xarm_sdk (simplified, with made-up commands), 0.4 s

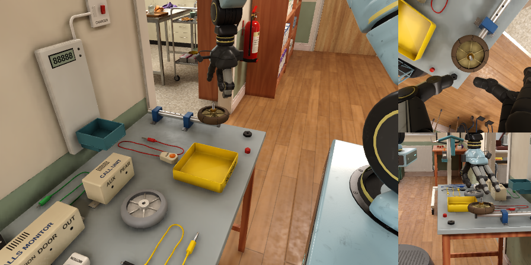R 554 -467 172, 0 0 -100, 61 -80 0, 40, tips 0 -36 159, 30 125 157, 0 28 160, -30 125 157. Camera 194 363 563, 42 -74 -53, -88 -48 -2
arm.set_servo_cartesian([553.8, -467.5, 171.5, -179.8, 0.1, 37.2])
arm.set_gripper_position(226)
arm.move_thumb(0.0, -35.6, 159.4)
arm.move_index(30.3, 124.5, 156.6)
arm.move_middle(0.0, 28.1, 160.4)
arm.move_ring(-30.3, 124.8, 156.9)

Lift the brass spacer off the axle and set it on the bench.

arm.set_servo_cartesian([579.4, -463.4, 165.2, -180.1, 0.1, 5.2])
arm.set_gripper_position(214)
arm.move_thumb(0.0, -37.8, 159.4)
arm.move_index(30.3, 124.5, 157.6)
arm.move_middle(0.0, 26.3, 160.2)
arm.move_ring(-30.3, 124.8, 155.9)
